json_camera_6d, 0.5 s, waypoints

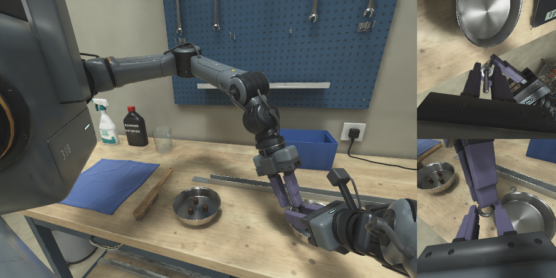R 206 173 456, -26 17 95, 91 -28 30, 31. L 194 145 466, 32 95 -7, 65 -27 -71, 23. Base. Camera 452, -5 -92 -38
{"right": {"position": [0.206, 0.173, 0.456], "rotation": [-0.319, -0.944, 0.084, 0.913, -0.282, 0.296], "gripper": 0.031}, "left": {"position": [0.194, 0.145, 0.466], "rotation": [0.688, -0.178, 0.703, 0.652, -0.274, -0.707], "gripper": 0.023}, "base": [0.000, 0.000, 0.000]}

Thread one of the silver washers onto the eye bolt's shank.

{"right": {"position": [0.206, 0.173, 0.456], "rotation": [-0.319, -0.944, 0.083, 0.913, -0.282, 0.296], "gripper": 0.001}, "left": {"position": [0.194, 0.145, 0.466], "rotation": [0.689, -0.178, 0.703, 0.652, -0.274, -0.707], "gripper": 0.041}, "base": [0.000, 0.000, 0.000]}
